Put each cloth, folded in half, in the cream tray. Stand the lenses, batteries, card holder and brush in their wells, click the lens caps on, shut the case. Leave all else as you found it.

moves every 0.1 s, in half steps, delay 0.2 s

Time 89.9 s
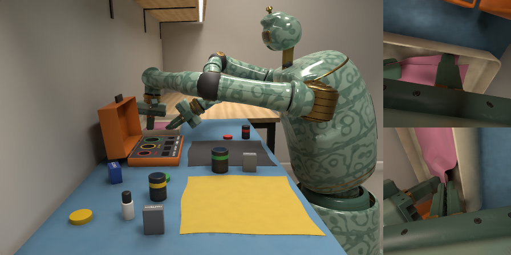C515 R475575525419559503559581498003e531512587 L456579521487599501401487503000e515527470

hold
hold
R503498501500500500515
hold
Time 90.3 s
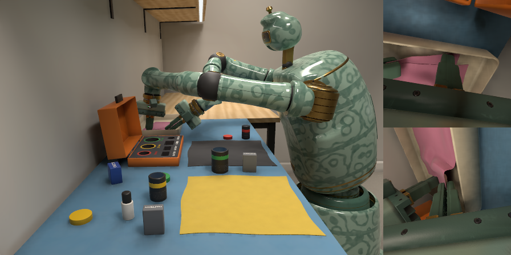C515 R474576525419559503559581498003e531512587 L456579521486599500401486504000e515527471

hold
R503502501
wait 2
R507500500 L500494500
R512496499499500498503 L500486500501500497500
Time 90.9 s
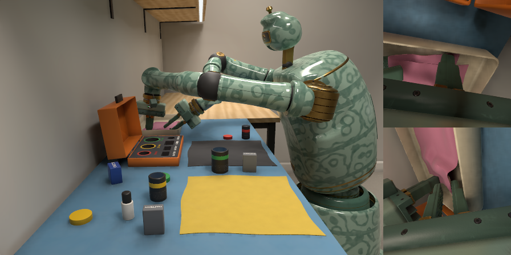C515 R474575525419559503559581498017e531512587 L456579521486599500401486504000e515527471

R519488499 L500470500
R523480498501500497500 L502458499501500497500
R526476499499500496500 L503450498499500496500
R526474499499502496500 L504442499499500496510
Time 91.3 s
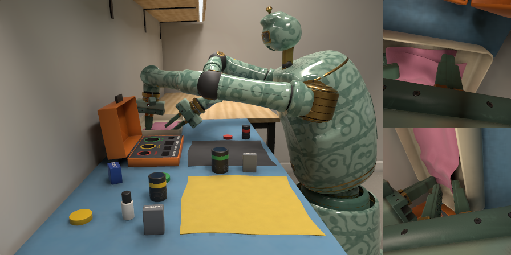C515 R476574525420560503559580498019e532511588 L455577521487599501401487504000e516525472

R532468500500502493500 L512426496499498496507
R538462498500500490503 L519410489499498496500
R540458499500500490500 L529402482499500496500
R538458498500500490500 L538404478498500494507
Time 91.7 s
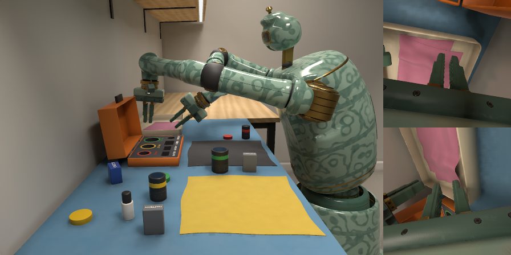C515 R481569524422563503563578497020e534506589 L456564521491600501401491504009e518519477

R528464498499500488500 L540424470
R514472500499500488503 L538448464499500496500
R506478498500500490500 L535468449499500496500
R504482499500500490500 L533478431499500496505e499480411
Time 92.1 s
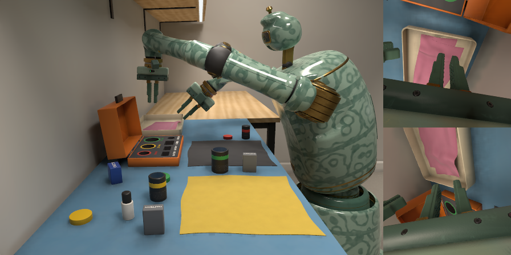C515 R489560524427569503568573497023e538500591 L463545516493600500400493504011e522507473

R504484499499500488500 L533482414499500496500e503488398
R504486499499500488500 L534484401499498496500
R504488499500500490500 L535488396499498496500
R504488499499500491503 L538490393499500496504
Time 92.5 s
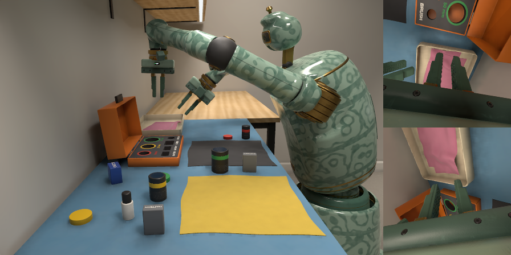C515 R490556524433574503574567497026e539499592 L470539502496600500400496504016e522502454

R504488499499500491500 L541494398500500493500
R503488501500500490500 L542496405
R502486499500500490500 L546500415
R502486499499500491500 L553502422499500498504
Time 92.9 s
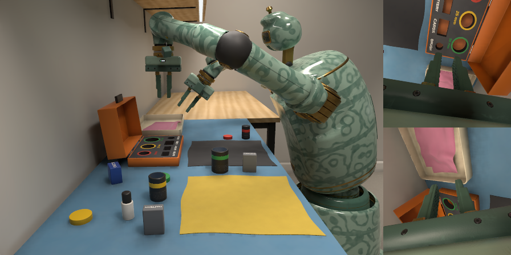C515 R491554524439579502579561497029e539499593 L478537481498600500400498504020e528501431

R501486502499500491500 L558506426
R501486502500500493500 L562508428
R500486500500500493500 L566512430
R499484498502500492500 L570514432499500498503
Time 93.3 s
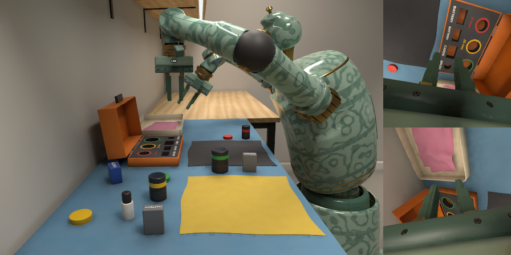C515 R491551524445583502583555497029e540498593 L488537464499600500400499504024e537502414

R496484501502500492500 L574518434
R496486501500500493500 L574518439e552546437
R498490501498500494500 L562516452
R498492501499500496500 L543514468
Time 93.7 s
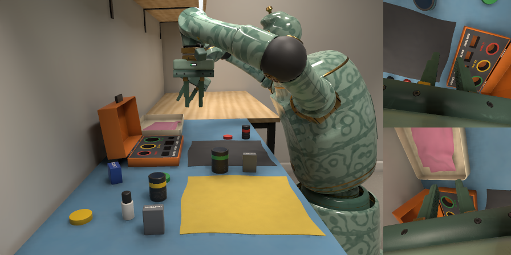C515 R490548524450586502586550497029e540497592 L503540449499600500400499504027e549508398

L523508484
hold
hold
hold
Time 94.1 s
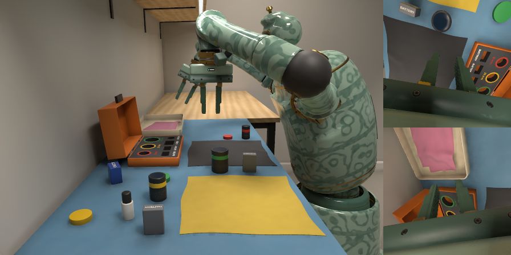C515 R489547524453588502588547497029e540497591 L513543442499600500400499504027e556514391

R503500518
R504502541
R503502564
R503502578
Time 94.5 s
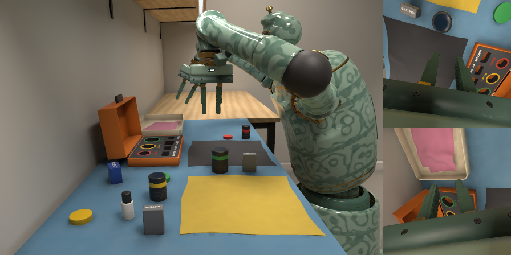C515 R489547525453588502588547497029e540497593 L513543441500600500400500504027e556514391

R505502584
R505504584
R505504584
R505504584
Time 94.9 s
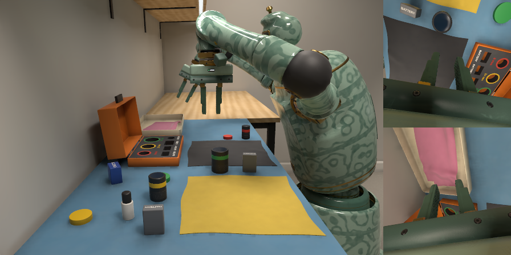C515 R490548541452588501588548497029e545498607 L513543442500600500400500504027e556514391

R505504584
R504504583
R504502565
R504500544
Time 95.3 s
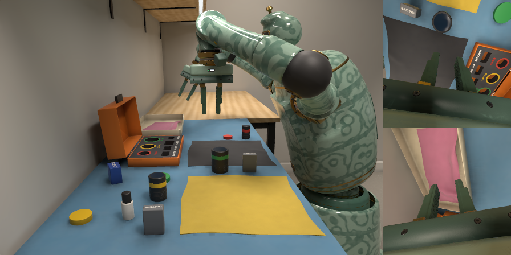C515 R491549559453588501588547497029e552502622 L513543442500600500400500504027e556514391

R500498522
R500498507
hold
hold
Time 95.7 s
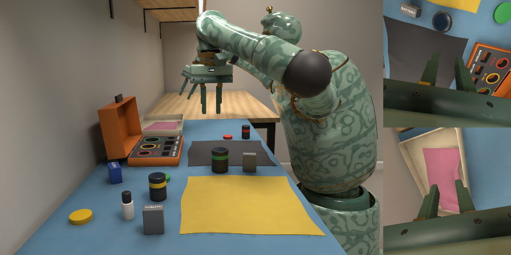C515 R491549569453588501588547497029e558505629 L513543442500600500400500504027e556514391

R510500476501502497500 L504498499
R520500447500500493500 L509500499500500500503
R529502422499500488500 L513502498
R536504407500500486503 L516504499
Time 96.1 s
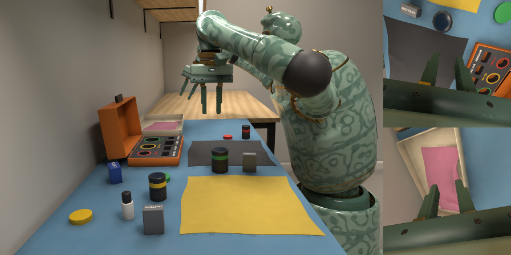C515 R492549566454589502589546496029e557504627 L513543442500600500400500504027e556514391

R539506402499500484500 L516506499
R542506405499500484500 L516510499500502500500
R542508410499500484500 L517512500
R542508413499498484500 L517514500502500499503
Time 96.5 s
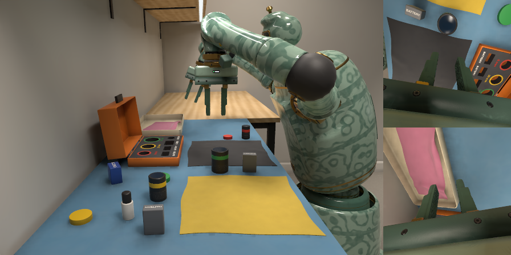C515 R500550547464593502593536496032e548500615 L516544441500600500400500504030e557515389

R543510414499498484500 L517516500502500499500
R542510417499500484503 L517518500500502500503
R545512420499500484500 L517520500
R547514424499500484500 L517522500
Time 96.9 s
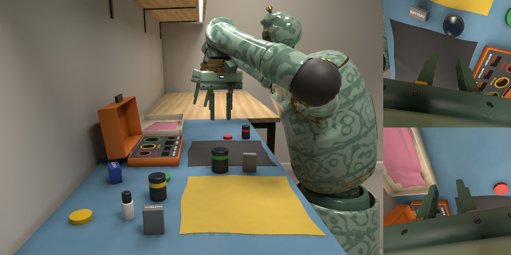C515 R508553528476597501597524496032e541498599 L519548441500600500400500505034e559518388

R551522423499500484500 L520532501
R556530420499500484500 L523544501
R557540424499500484500 L522554500
R551546433497502485500 L520558501
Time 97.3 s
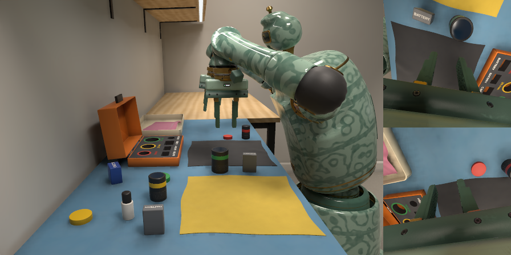C515 R519557511488599501599512496035e537500584 L523554442500600500400500505034e561522386

R540550453498502487500 L516560501
R527550472498500490500 L510558500
R515552487498500494500 L507556500
R508554494 L506552501
